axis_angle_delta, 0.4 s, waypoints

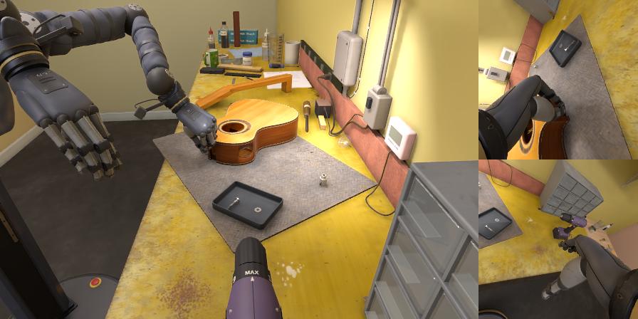R 505 64 258, 0 0 -100, 100 0 0, 96, tips 15 -12 123, 21 106 124, 4 106 125, -13 107 122, -28 104 102. L 430 425 60, 3 26 -96, -99 12 0, 0, tips 15 -36 125, 17 -52 126, 7 -44 69, -10 -40 61, -21 -40 55. Camera 925 -146 495, -47 70 -53, 84 53 -4

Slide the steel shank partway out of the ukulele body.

right position: 0.0 0.0 0.0
left position: -0.5 -3.8 -0.1; rotation: -0.99 0.11 0.04 10.0; gripper: 0.0; thumb: 0.1 -0.9 -0.3; index: 0.0 0.3 -0.2; middle: 0.0 0.0 -0.4; ring: 0.0 -0.1 -0.3; little: 0.0 0.0 -0.2
